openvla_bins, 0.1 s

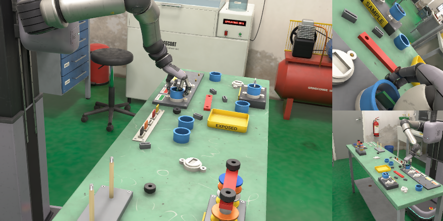R 42 -67 1492, -5 91 42, 97 14 -20, 42, tips 12 10 104, 21 65 105, 5 65 104, -8 37 47. Base. Camera 576, 6 -91 -40

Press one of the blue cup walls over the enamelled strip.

128 128 128 128 128 128 86 128 128 128 128 128 128 128 128 128 128 128 128 128 128 128
